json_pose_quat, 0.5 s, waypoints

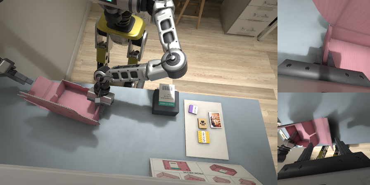R 492 -257 922, 0 56 -83, -1 -83 -56, 73. L 507 97 848, 58 0 -81, 0 -100 0, 9. Base. Camera 657 304 1586, -39 -7 -92, -30 95 5
{"right": {"position": [0.492, -0.257, 0.922], "rotation": [0.294, -0.956, 0.003, 0.000], "gripper": 0.073}, "left": {"position": [0.507, 0.097, 0.848], "rotation": [0.000, 0.952, -0.001, 0.306], "gripper": 0.009}, "base": [0.000, 0.000, 0.000]}

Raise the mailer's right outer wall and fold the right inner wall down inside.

{"right": {"position": [0.492, -0.297, 0.854], "rotation": [0.364, -0.931, 0.003, 0.000], "gripper": 0.000}, "left": {"position": [0.507, 0.095, 0.847], "rotation": [0.000, 0.951, -0.001, 0.309], "gripper": 0.008}}
